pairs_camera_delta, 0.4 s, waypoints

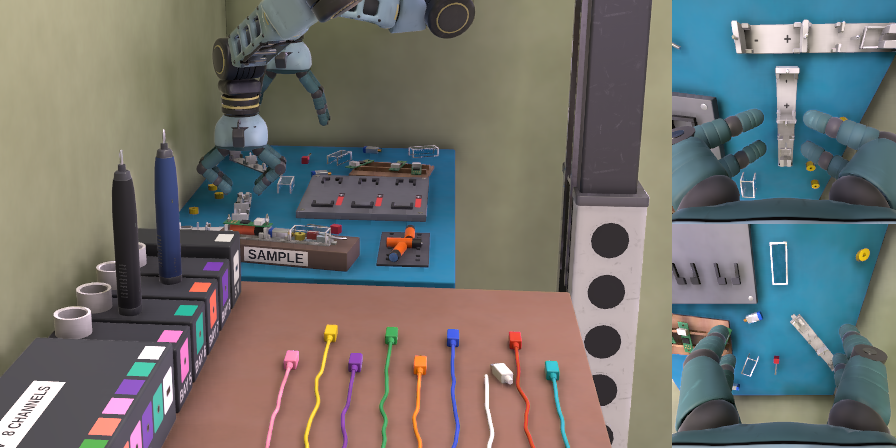R -86 -194 2004, 0 95 30, -100 -3 9, 112, tips 19 -66 131, 19 66 131, -19 66 131, -19 -66 131. L -149 -46 1797, 0 95 30, -100 1 -2, 34, tips 19 25 110, 19 -26 111, -19 -26 111, -19 25 110. Base. Camera 526, 0 -95 -30

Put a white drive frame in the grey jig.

R: position x=+0 y=+0 z=+0 thumb thumb_x=+0 thumb_y=+0 thumb_z=+0 index index_x=+0 index_y=+0 index_z=+0 middle middle_x=+0 middle_y=+0 middle_z=+0 ring ring_x=+0 ring_y=+0 ring_z=+0 | L: position x=+0 y=+10 z=+4 rotation rx=+0.1 ry=-0.5 rz=+0.1 grip=-4 thumb thumb_x=+0 thumb_y=+0 thumb_z=+0 index index_x=+0 index_y=+2 index_z=-1 middle middle_x=+0 middle_y=+2 middle_z=-1 ring ring_x=+0 ring_y=-1 ring_z=-2 | base forward=+0 left=+0 turn_left=+0.0
